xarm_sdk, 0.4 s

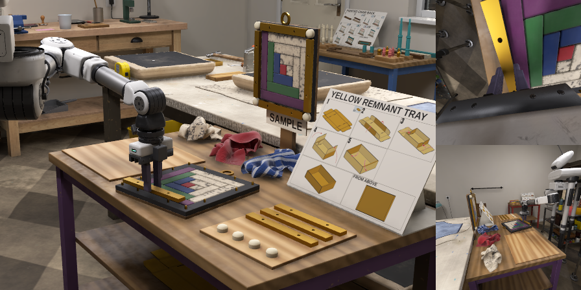R 555 67 52, 1 0 -100, 85 52 1, 23. Base. Camera 297 -1573 642, 25 93 -28, 97 -25 0
arm.set_servo_cartesian([555.1, 67.0, 52.0, 179.5, 0.1, 121.4])
arm.set_gripper_position(178)
base.move(0.0, 0.0, 0.0)

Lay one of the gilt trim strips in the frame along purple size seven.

arm.set_servo_cartesian([553.8, 67.6, 45.6, 179.6, 0.1, 121.4])
arm.set_gripper_position(0)
